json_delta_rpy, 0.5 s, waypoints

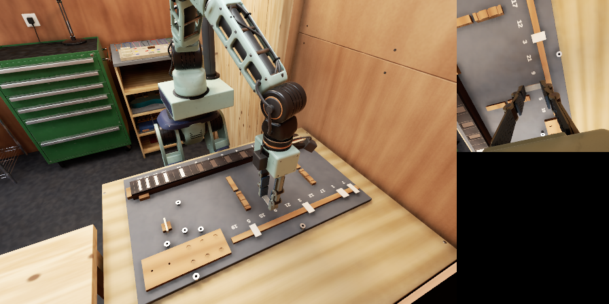R 579 13 78, 1 0 -100, 100 -5 1, 39. Base. Camera 879 -261 561, -69 35 -64, 46 89 -1

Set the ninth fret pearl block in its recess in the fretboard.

{"arm": {"position": {"x": -185.7, "y": -87.7, "z": 0.6}, "rotation": {"roll": 0.0, "pitch": 0.4, "yaw": 0.0}, "grip": 0.25}, "base": {"forward": 0.1, "left": -0.1, "turn_left": 0.0}}
